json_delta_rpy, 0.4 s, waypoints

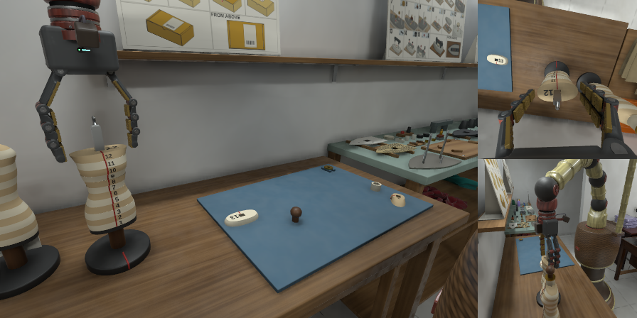R 621 431 229, 0 1 -100, -7 100 1, 100. Camera 148 473 355, 76 -55 -34, -58 -81 1

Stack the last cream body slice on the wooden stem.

{"arm": {"position": {"x": -7.7, "y": -7.4, "z": 67.9}, "rotation": {"roll": 0.0, "pitch": -0.1, "yaw": 4.2}}}
